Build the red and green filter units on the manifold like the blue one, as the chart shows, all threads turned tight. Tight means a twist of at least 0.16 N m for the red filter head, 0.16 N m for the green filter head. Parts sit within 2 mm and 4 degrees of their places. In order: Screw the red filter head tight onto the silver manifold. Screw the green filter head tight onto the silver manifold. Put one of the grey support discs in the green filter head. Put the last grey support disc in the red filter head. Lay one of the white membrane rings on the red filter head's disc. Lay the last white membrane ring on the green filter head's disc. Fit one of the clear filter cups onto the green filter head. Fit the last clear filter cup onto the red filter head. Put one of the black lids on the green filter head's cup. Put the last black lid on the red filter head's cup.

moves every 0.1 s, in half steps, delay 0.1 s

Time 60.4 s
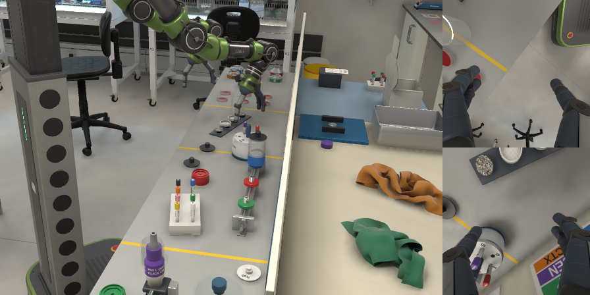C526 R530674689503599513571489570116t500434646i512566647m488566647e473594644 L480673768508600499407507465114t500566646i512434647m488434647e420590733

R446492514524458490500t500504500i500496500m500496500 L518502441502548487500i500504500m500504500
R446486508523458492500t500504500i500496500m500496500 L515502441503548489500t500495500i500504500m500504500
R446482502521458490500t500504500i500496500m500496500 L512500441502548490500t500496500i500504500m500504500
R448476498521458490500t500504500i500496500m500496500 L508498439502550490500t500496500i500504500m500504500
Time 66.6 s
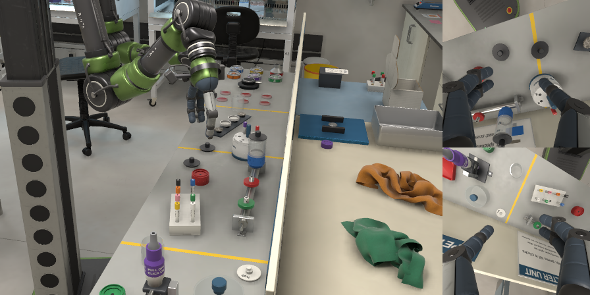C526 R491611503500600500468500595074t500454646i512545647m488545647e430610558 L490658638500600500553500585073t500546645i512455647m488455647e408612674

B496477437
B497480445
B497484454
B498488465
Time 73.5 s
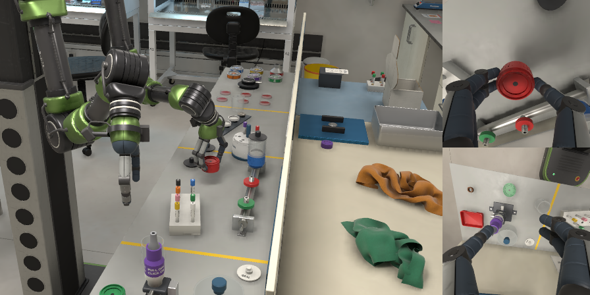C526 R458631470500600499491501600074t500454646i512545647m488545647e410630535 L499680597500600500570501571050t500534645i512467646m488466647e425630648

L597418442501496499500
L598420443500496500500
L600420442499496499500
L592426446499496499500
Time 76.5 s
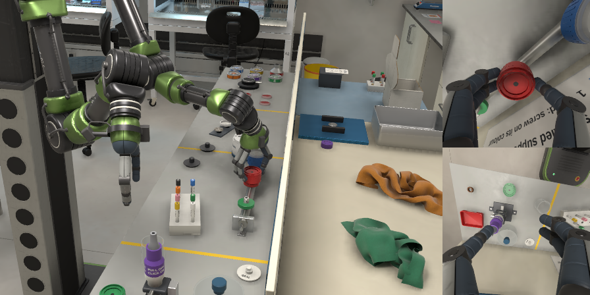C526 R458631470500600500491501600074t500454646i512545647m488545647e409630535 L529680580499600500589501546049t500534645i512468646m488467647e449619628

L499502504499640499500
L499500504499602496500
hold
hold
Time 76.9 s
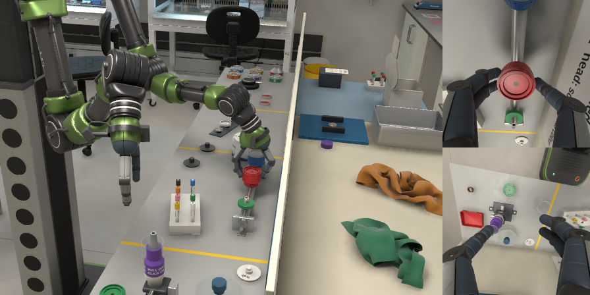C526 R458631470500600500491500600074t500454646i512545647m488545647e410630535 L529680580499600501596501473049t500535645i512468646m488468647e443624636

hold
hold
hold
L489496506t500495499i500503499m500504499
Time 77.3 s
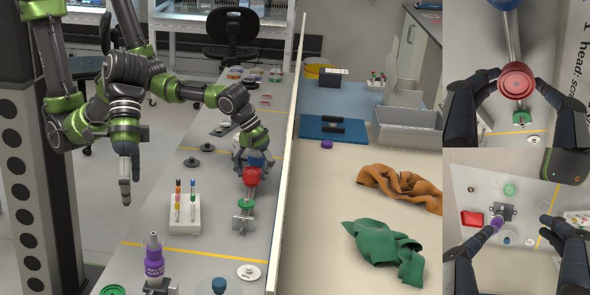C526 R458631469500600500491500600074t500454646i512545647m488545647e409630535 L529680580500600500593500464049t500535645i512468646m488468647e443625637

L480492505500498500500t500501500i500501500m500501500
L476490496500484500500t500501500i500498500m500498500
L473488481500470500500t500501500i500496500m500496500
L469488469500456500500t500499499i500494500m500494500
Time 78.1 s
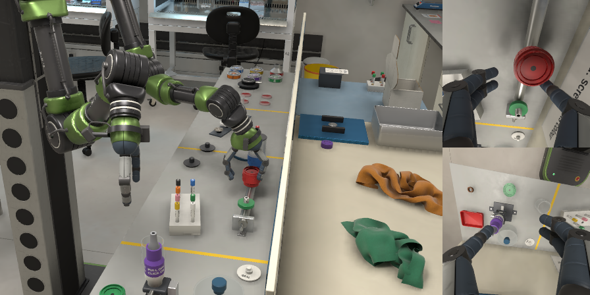C526 R458631469500600500491500600074t500454646i512545647m488545647e409630535 L522679573499600500600501494066t500546645i512463646m488463646e441624634

L451498492501446499500t500490500
L455498508501446499500t500490499
L463498522501444499500
L476498529500444500500
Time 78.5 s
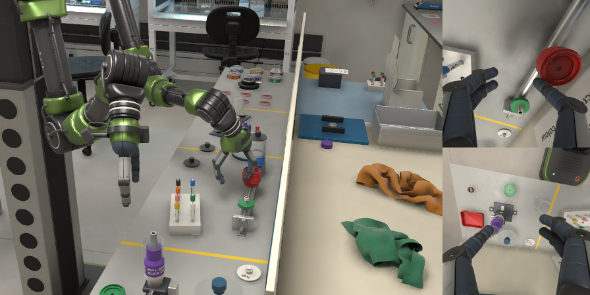C526 R458631469500600500491500600074t500454646i512545647m488545647e409630535 L515679570500600500598500522054t500535645i512463646m488463646e439624631

L488500531500444500500t500503500
L504500533500446500500t500505501
L515500533500446500500t500507501
L529500533500446500500t500509501
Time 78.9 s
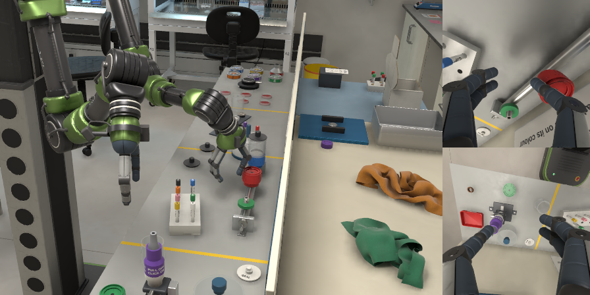C526 R458631470500600499491501600074t500454646i512545647m488545647e410630535 L513678575500600500587500550051t500531644i512463646m488463646e439624631

L542500529500448500500t500512501
L555500519500458500500t500514501
L564500511500470500500t500515501
L565498495t500511501
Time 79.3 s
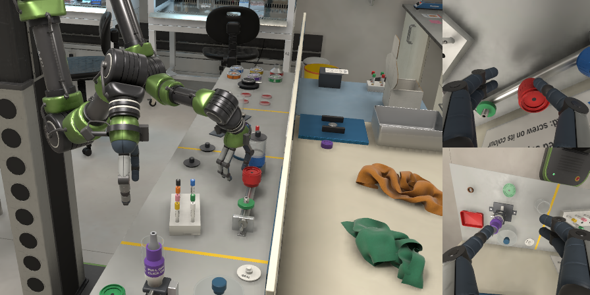C526 R458630470500600499491501600074t500454646i512545647m488545647e410630535 L518679580500600501570500572060t500540645i512463646m488463646e444621628

R500500500 L560498481
L547498471500498500500t500500501
L534496461t500498500
L516496453t500496500
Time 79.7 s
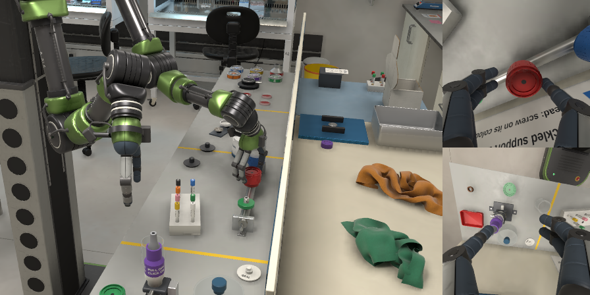C526 R458631469500600500491500600074t500454646i512545647m488545647e410630535 L528679576500600501566500575068t500548646i512463646m488463646e452615623

L502498448t500494500
L484498449t500493500
L468500453t500491500
L449500466t500489500
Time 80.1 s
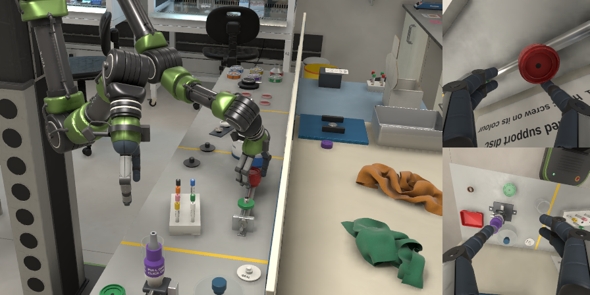C526 R458631470500600499491501600074t500454646i512545647m488545647e409630535 L529679568500600501567500575068t500549645i512463646m488463646e457609616

L437500484t500487499
L431500509t500490499
L435500530
L450500546
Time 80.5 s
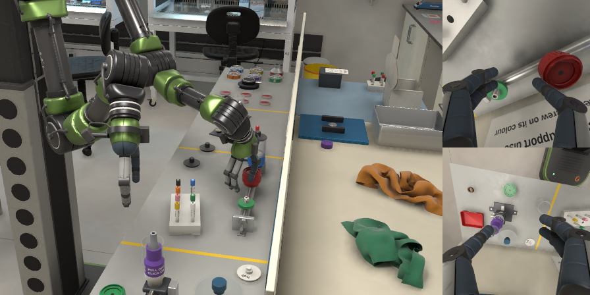C526 R458631469500600500491500600074t500454646i512545647m488545647e409630535 L520679564500600501567499574053t500534644i512463646m488463646e452612615

L465502556t500504500
L487502561t500506501
L505502562t500508501
L525502557t500511502
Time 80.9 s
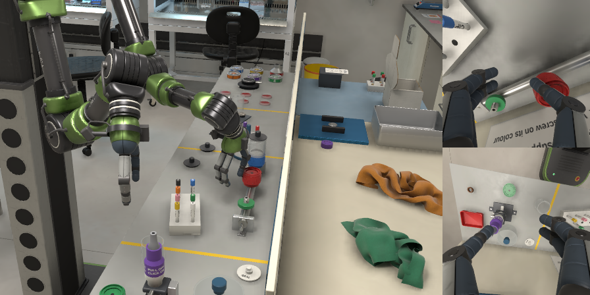C526 R458631470500600500491501600074t500454646i512545647m488545647e409630535 L515679572500600500567500575049t500530644i512463646m488463646e446618622

L542502549t500515502
L559502532t500518502
L569504513t500503502i500504500m500504500
L566504502t500496500i500505500m500505500
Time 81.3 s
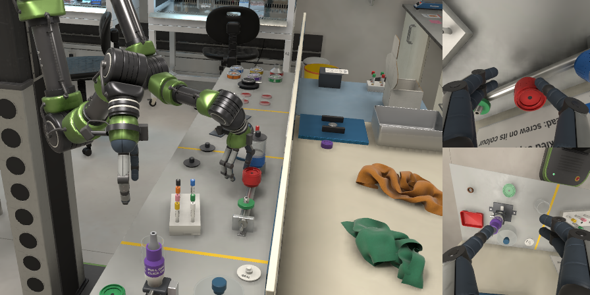C526 R458630470500600499491501600074t500454646i512545647m488545647e410630535 L520679580500600501565499576060t500541645i512463646m488463646e447619626

L558504499t500500499m500505500
L535504499499506499500t500501499i500505500m500505500
L514502503499506499500t500498500i500501500m500501500
L503500506499512499500t500492499i500504499m500504499
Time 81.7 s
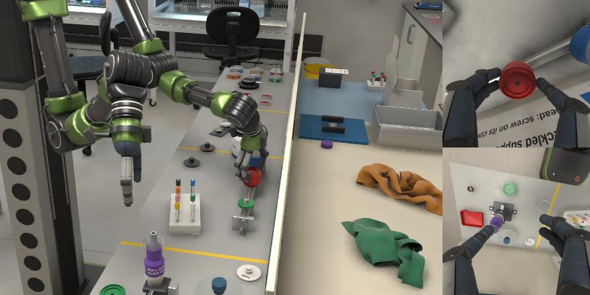C526 R459631469500600500491500600074t500454646i512545647m488545647e410630535 L529680579499600501567500575055t500541645i512468646m488468646e453616624

L499498507499522499500t500487499i500508499m500507499
L500500506500550500500t500487498i500509498m500509498
L499500504500578500500t500487498i500512498m500511498
L499500504500600500500m500512498
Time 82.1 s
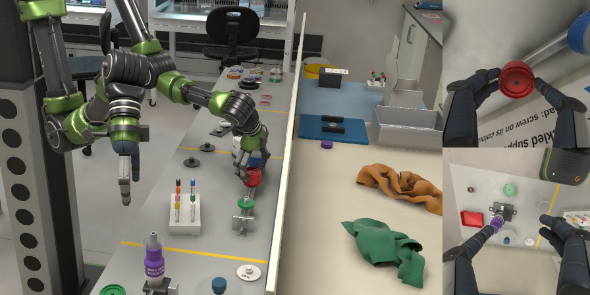C526 R458631470500600500491500600074t500454646i512545647m488545647e409630535 L529680579500600500578500563049t500535645i512469646m488469646e451617625

L499498504500612500500
L497498506500616500500
L499498507500614497500i500513498m500511498
L500498506499598499500
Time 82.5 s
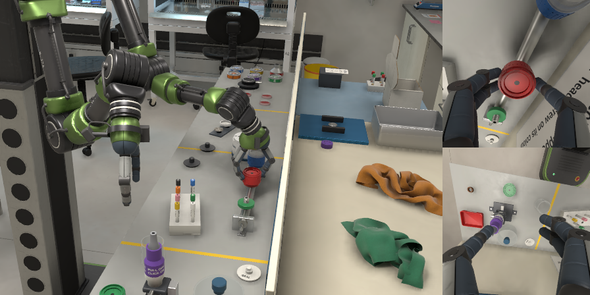C526 R458631469500600500491500600074t500454646i512545647m488545647e409630535 L529680580499600501600501508048t500535645i512469646m488469646e446622632

L501498501497576497500
L500498500499552499500i500509498
L500498500499532499500
L500500503499518499500
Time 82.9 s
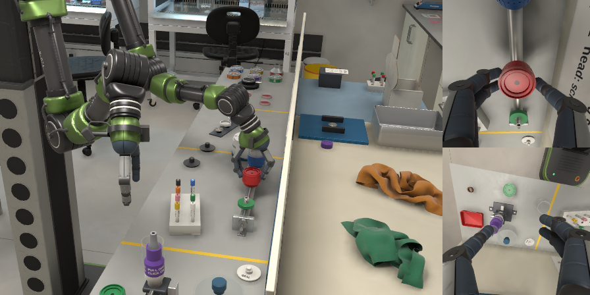C526 R458631469500600500491500600074t500454646i512545647m488545647e409630535 L529680579500600501595501469049t500536645i512469647m488470647e443624637

hold
Li500512498
hold
hold
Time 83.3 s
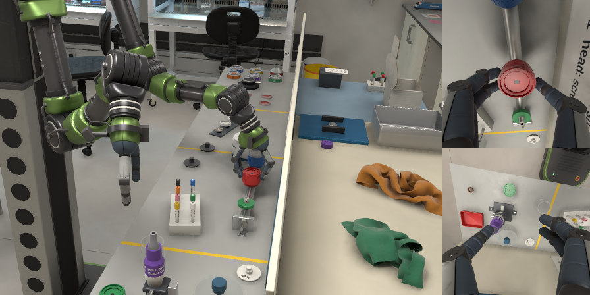C526 R458631469500600500491500600074t500454646i512545647m488545647e409630535 L529680579500600500594500465049t500536645i512468647m488470647e443624637

Lm500510498
Lt500495501i500505501m500503501
Lt500511504i500492503m500490503
Lt500529503i500474503m500472503
L500500506t500533500i500460499m500464501
L499498501500502500500t500528497i500468497m500468497
Li500482496
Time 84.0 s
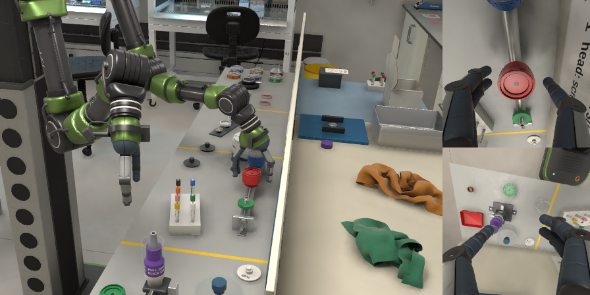C526 R458631470500600499491501600074t500454646i512545647m488545647e410630535 L529681580500600500593500464099t500560649i512444651m488445651e443625637

Lt500506498m500492497
hold
R497498503 L499496504
R493506499 L499486504
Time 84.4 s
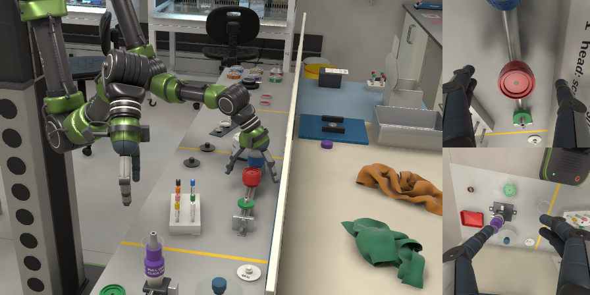C526 R458631469500600500491500600074t500454646i512545647m488545647e410630535 L529680580500600500593500463126t500575646i512426647m488427647e443625637

R485516493500502500500 L499474504500498500500t500498500i500503500m500502500
R470538484 L497450503500494500500t500496501i500503501m500503501
R461562477500504500500 L497428506500486500500t500498500i500502500m500503500
R456592476500506500500 L496408516500474500500m500501500
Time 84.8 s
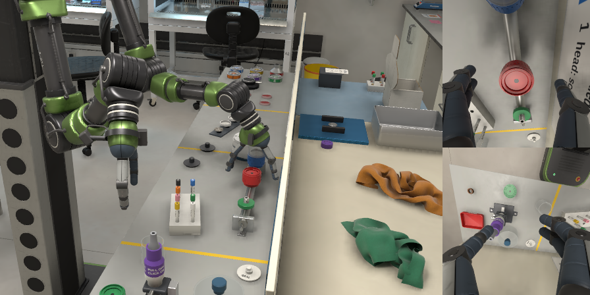C526 R456633468500600500492500600074t500454646i512545647m488545647e408630536 L529677580500600500593500464126t500573646i512429647m488428647e443625637

R459616476500508500500 L493398530500462500500t500496501i500504501m500503501
R465630481500508500500 L488400551500454500500t500497499i500503499m500504499
R472636486499508499500 L484408569500450500500t500497499i500503499m500503499
R480640491499508499500 L479424587500450500500t500498499i500502499m500502499
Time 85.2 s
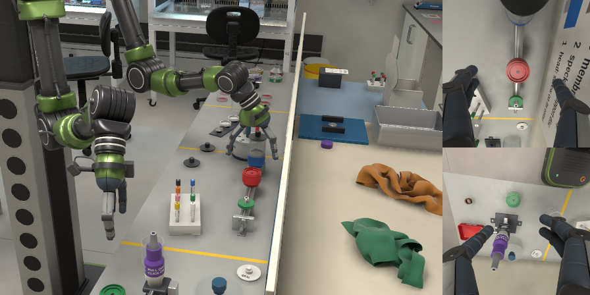C526 R450650464500600500495500600074t500454646i512545647m488545647e401631543 L528662583500600500598500481120t500569647i512432648m488432648e443624637

R484640496499508499500 L476438599501450501500t500496500i500504500m500504500
R490630498500508500500 L473452607501450501500t500495500i500505500m500505500
R492614500 L475462611501448501500t500496500i500505500m500505500
R494586500497506500500 L472472614501448501500t500496500i500504500m500505500
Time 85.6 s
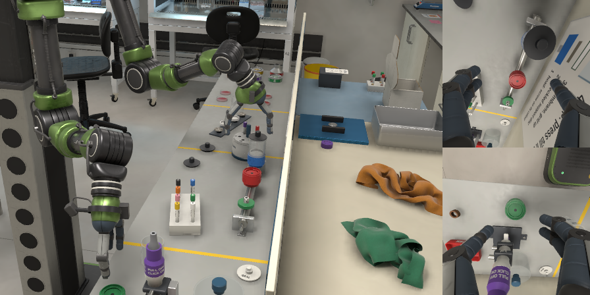C526 R447673462500600501500499600074t500454646i512545647m488545647e397632548 L525651598500600500600500509111t500565646i512436647m488437647e440626641

R496560501 L473478616501448501500t500496500i500504500m500505500
R499532501 L471484618501450501500t500496500i500505500m500505500
L471488618501450499500t500496500i500505500m500505500
R500504503500500500500 L471492618501450499500t500496500i500505500m500505500
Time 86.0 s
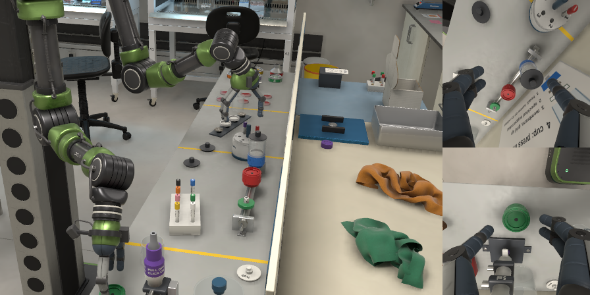C526 R447685462500600500502500600074t500454646i512545647m488545647e396632549 L521647616500600500593500538100t500560646i512442647m488443647e436628647

L472494617501450501500t500496500i500505500m500505500
R499498501 L472496617501450501500t500496500i500505500m500505500
L472500617501450501500t500492500i500505500m500505500
L472504617501450499500t500496500i500505500m500505500
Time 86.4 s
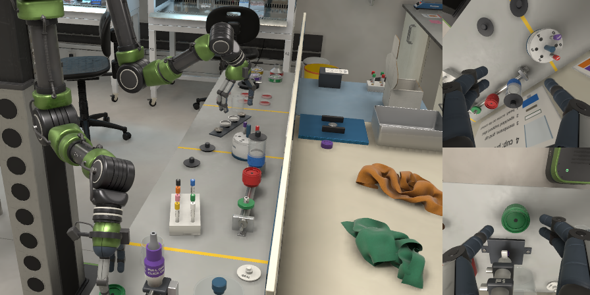C526 R447686462500600500503500600074t500454646i512545647m488545647e396632549 L517645635500600500579500562089t500555646i512448647m488449647e431630652

L472506617503448500500t500496500i500505500m500505500
L473510616501448499500t500496500i500505500m500505499
L473516616501448501500t500494498i500505498m500505497
L473522616500450500500t500496499i500505496m500505495
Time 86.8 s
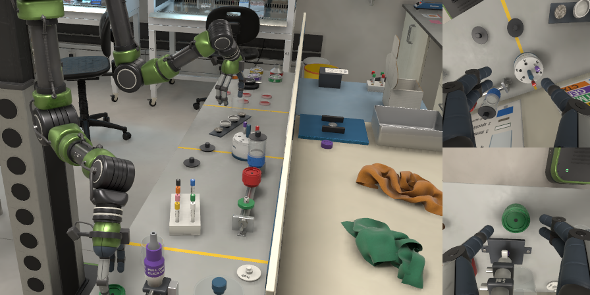C526 R447686462500600500503500600074t500454646i512545647m488545647e396632549 L512646654500600500558500582077t500549646i512454647m488455646e427631656

L472528614501450501500t500495495i500506493m500505493
L472534611501450501500t500494493i500505493m500504493
L473540607503450500500t500495493i500504493m500504493
L475550603501450499500t500495494i500504494m500504495
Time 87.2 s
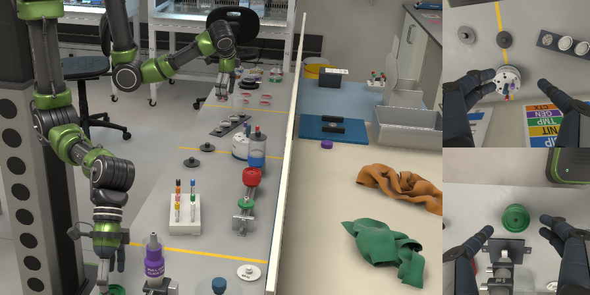C526 R447686462500600500502500600074t500454646i512545647m488545647e396632549 L508651673500600500532500595062t500542641i512462640m488462639e425631659

L475562597501450499500t500495493i500505493m500505494
L478574589500450500500t500495494i500504495
L479584579500450500500t500496495i500504497m500504497
L484594566503448500500t500499500i500500499m500500499
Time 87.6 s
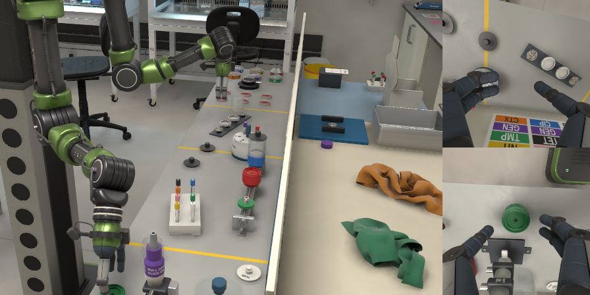C526 R447686462500600500502500600074t500454646i512545647m488545647e396632549 L505660689500600500504500600049t500535632i512468632m488468632e423631660

L487600552503450500500t500497499i500503499m500502499
L491600537503454500500t500499500i500501500
L493592524500458500500t500496498i500504499m500504499
L494572514500468500500t500493497i500505499m500506499
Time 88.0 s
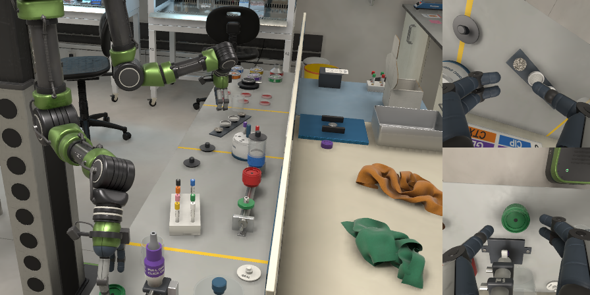C526 R447686462500600500502500600074t500454646i512545647m488545647e396632549 L503676698500600500476500597044t500532631i512470630m488470630e424631661

L496548507500478500500t500490495i500507498m500506498
L497526503501488499500t500502500i500498501m500497501
hold
hold
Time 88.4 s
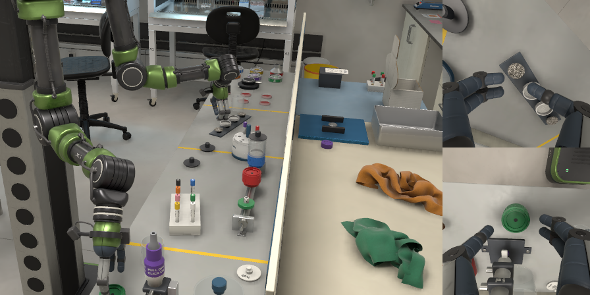C526 R447686462500600500502500600074t500454646i512545647m488545647e396632549 L502686700500600500462500593033t500525627i512475629m488475629e425631662

hold
Li500499500
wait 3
R497498500 L499500499
hold
hold
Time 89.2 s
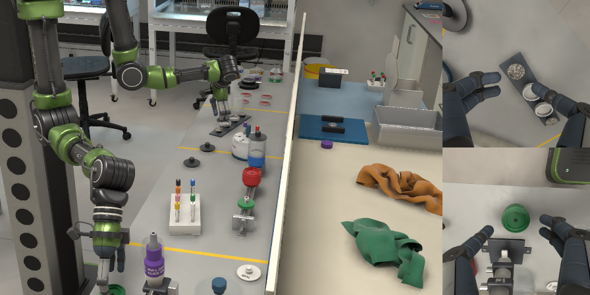C526 R447686462500600500502500600074t500454646i512545647m488545647e396632549 L502686700500600501461499592043t500531629i512471631m488470631e425631662

hold
R497508500t500504500i500496500m500496500
R497520497t500510499i500493499m500493499
R497538497t500503500i500497500m500497500
R499550499t500512498i500491499m500491499
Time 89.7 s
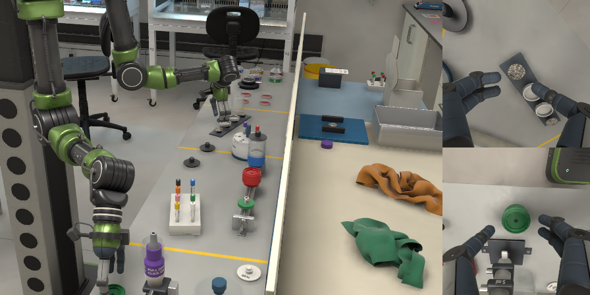C526 R447687462500600500502500600067t500458645i512542647m488542647e396632549 L502686700500600501461499592043t500531629i512471631m488470631e425631662

R500548500t500498500i500501500m500501500
R500538500
R499522501
hold
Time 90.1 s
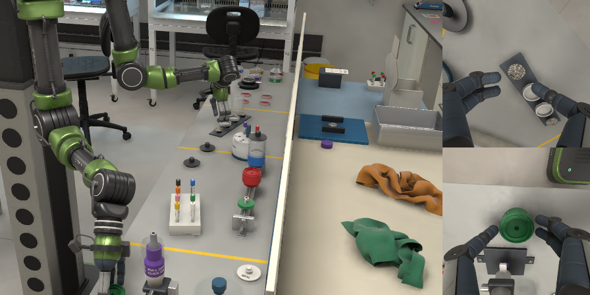C526 R447694462500600500502500600062t500461645i512539646m488539646e396632549 L502686700500600501461499592043t500531629i512471631m488470631e425631662

R497504500
hold
R497500500501500499500
hold
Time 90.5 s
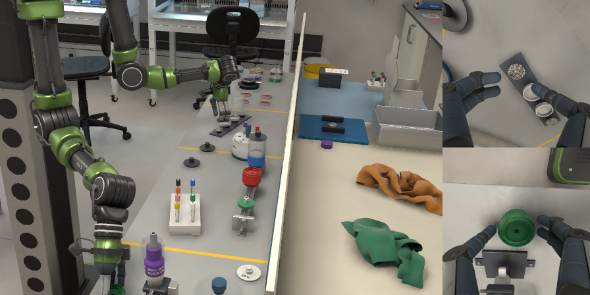C526 R447696462500600500502500600065t500459645i512541646m488541646e396632549 L502686700500600501461499592043t500531629i512471631m488470631e425631662

hold
R500498500
Rt500505500i500495500m500495500
hold
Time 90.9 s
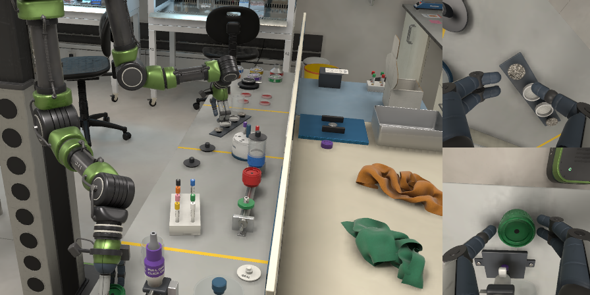C526 R447696462500600501502499600065t500459645i512541646m488541646e396632548 L502686700500600501461499592043t500531629i512471631m488470631e425631662

Rt500505500i500495500m500495500
Rt500505500i500495500m500495500
Ri500495500m500495500
Rt500503500i500498500m500498500
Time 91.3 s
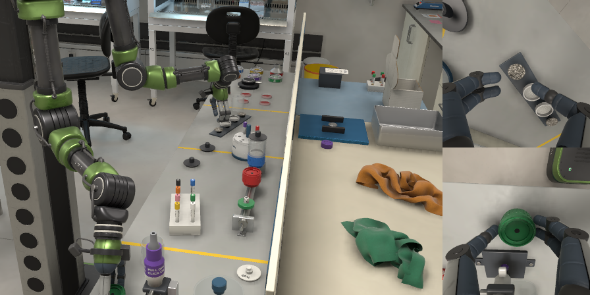C526 R447696462500600501502499600053t500465645i512535646m488535646e396632548 L502686700500600501461499592043t500531629i512471631m488470631e425631662

Rt500506499i500496500m500495500
Rt500510498i500494499m500493499
R497494500
R497482500t500510499i500492499m500491499
R499462501
R500436506500496500500
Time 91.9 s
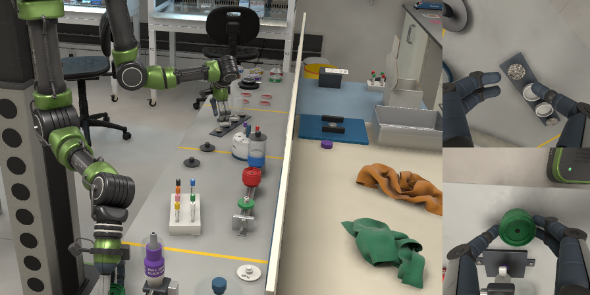C526 R447695462500600501502499600050t500467645i512533646m488534647e396632548 L502686700500600501461499592043t500531629i512471631m488470631e425631662

R504410516500494500500t500510498
R510390530500490500500
R519386551500488500500
R528394574500486500500
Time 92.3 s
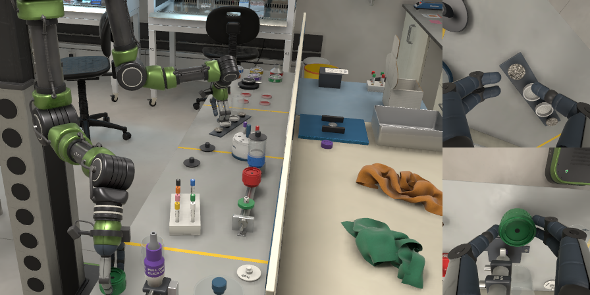C526 R448683463500600500500500600050t500467645i512533647m488534647e395632550 L502686699500600501461499592043t500531629i512471631m488470631e425631662

R537416595500486500500
R544438611500484500500
R551460621501482501500
R558472625503480500500t500508499i500493499m500492499
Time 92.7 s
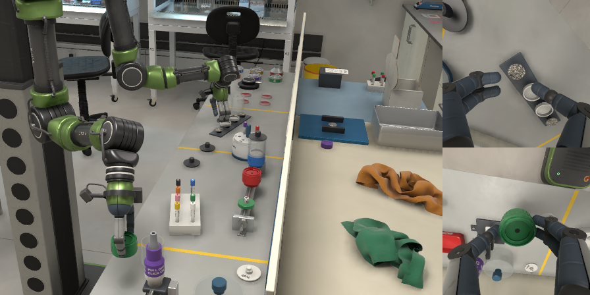C526 R453668477500600500492500600050t500467645i512533647m488534647e392632554 L502686700500600501461499592043t500531629i512471631m488470631e425631662

R564480622503478500500
R571484621501474499500
R577484618501472499500
R584484614501468499500
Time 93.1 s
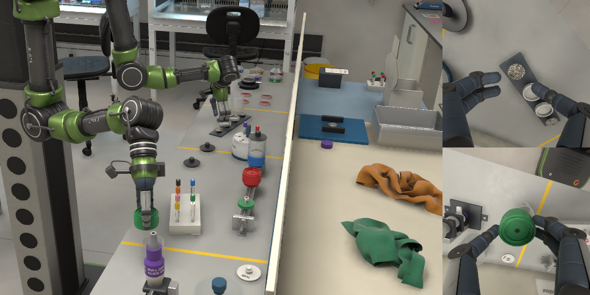C526 R464664497500600500480500598050t500467646i512533647m488534647e387631554 L502686700500600501461499592043t500531629i512471631m488470631e425631662

R588484610501466499500t500509498
R592486606501462499500
R597484601501458499500
R601484597501456499500
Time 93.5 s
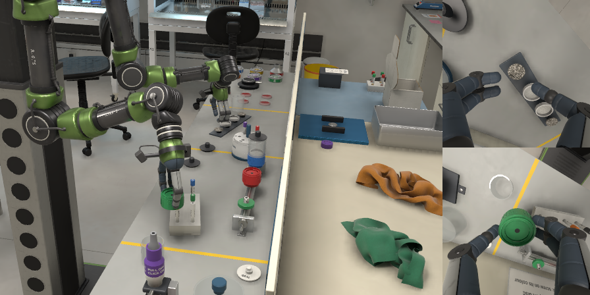C526 R478661515500600499462500593050t500467645i512533647m488534647e391632551 L502686700500600501461499592043t500531629i512471631m488470631e425631662

R605484593500454500500
R607484589501454499500
R604484583501452499500
R601484577501452499500
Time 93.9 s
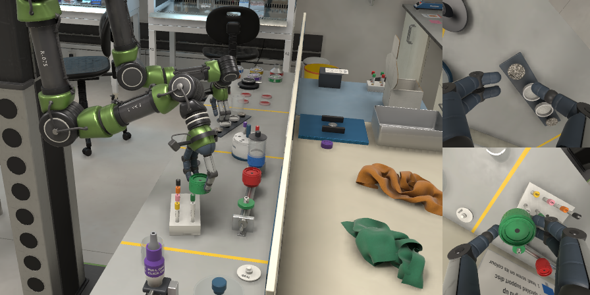C526 R495659530500600499440500580050t500467645i512533647m488534647e403632550 L502686700500600501461499592043t500531629i512471631m488470631e425631662

R600484573501450499500
R600484570501450499500
R594484565501454499500
R586486556501458499500
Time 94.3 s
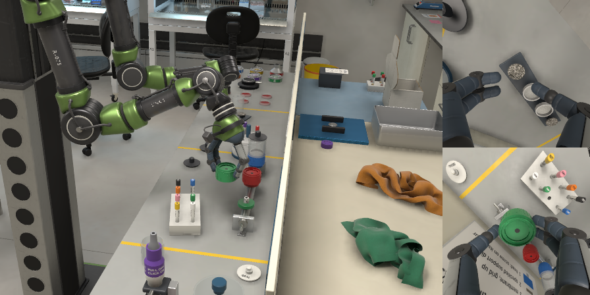C526 R511657542500600500421500561050t500467645i512533647m488534647e416630551 L502687700500600501461499592043t500531629i512471631m488470631e425631662

R567488543500466500500
R549490530501476499500
R528492517501484499500
R514496509
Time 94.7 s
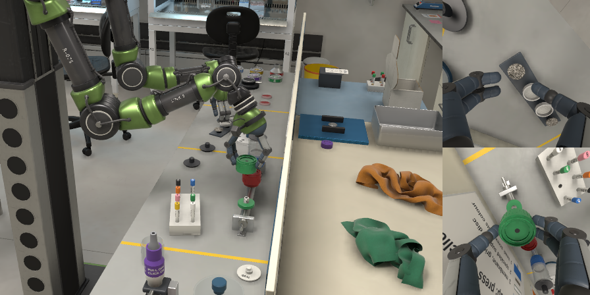C526 R524655550499600500410500543050t500467645i512533647m488534647e426627552 L502687700500600501461499592043t500531629i512471631m488470631e425631662

hold
hold
L499498499
hold
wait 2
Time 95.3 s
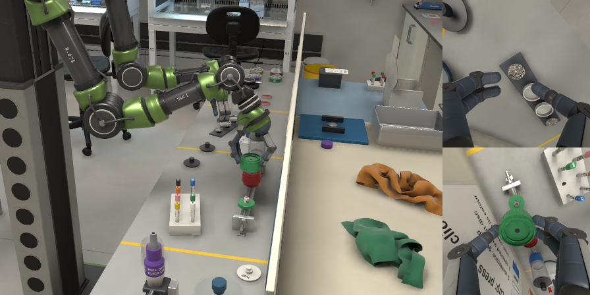C526 R526655552500600500408500540050t500467645i512533647m488534647e428626552 L502687700500600501461499592043t500531629i512471631m488470631e425631662

R496498499
R494498497
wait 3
R496508496
R494520491
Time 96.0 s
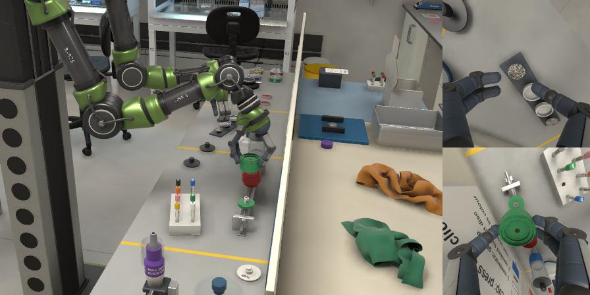C526 R526655551500600500408500540050t500467645i512533647m488534647e427626552 L502686700500600501461499592043t500531629i512471631m488470631e425631662

R492544486
R492566483
R493584484
R494590489
